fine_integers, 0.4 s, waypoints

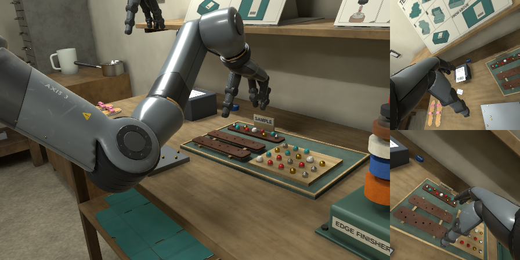R 628 -375 127, -4 12 -99, 96 -26 -7, 96, tips 17 -13 122, 29 106 123, 6 107 125, -13 40 67. L 619 -94 323, 0 0 -100, -100 0 0, 96, tips 17 13 122, 29 -106 123, 6 -107 125, -18 -107 121. Camera -114 -773 392, 75 56 -35, 57 -82 -8
62777,-37495,12711,-23986,-18337,-607,9600,1683,-1295,12185,2906,10601,12348,560,10704,12460,-1309,4017,6702,61902,-9428,32342,-22213,22207,7,9600,1684,1264,12196,2906,-10598,12349,560,-10690,12459,-1799,-10703,12099

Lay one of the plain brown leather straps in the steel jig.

66831,-32132,11176,-24590,-19523,34,9600,1682,-1266,12195,2905,10593,12350,560,10697,12462,-1299,4023,6720,61870,-9447,32358,-22213,22216,3,9600,1684,1264,12196,2906,-10598,12349,560,-10690,12459,-1799,-10703,12099
